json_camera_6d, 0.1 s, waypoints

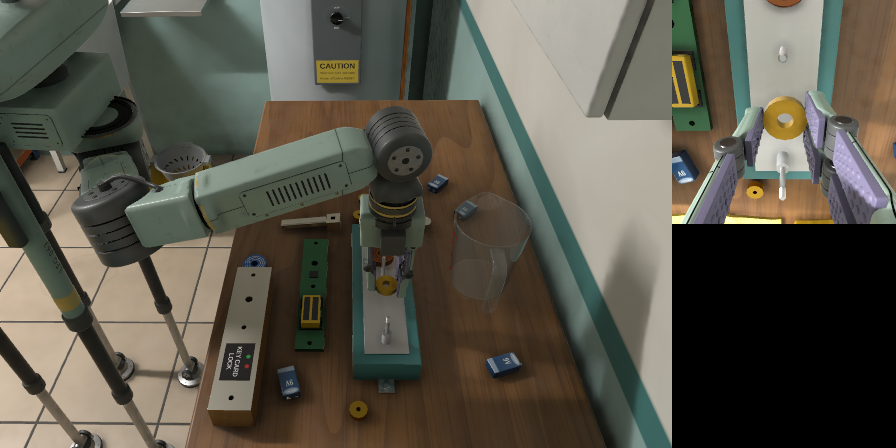R 77 83 780, 1 73 68, 100 0 -2, 31. Base. Camera 702, -2 -73 -68
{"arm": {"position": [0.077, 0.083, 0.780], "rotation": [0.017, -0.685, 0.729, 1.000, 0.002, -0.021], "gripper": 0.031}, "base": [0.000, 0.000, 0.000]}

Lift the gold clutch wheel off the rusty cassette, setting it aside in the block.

{"arm": {"position": [0.078, 0.120, 0.799], "rotation": [0.015, -0.679, 0.734, 1.000, -0.003, -0.023], "gripper": 0.022}, "base": [0.000, 0.001, 0.000]}
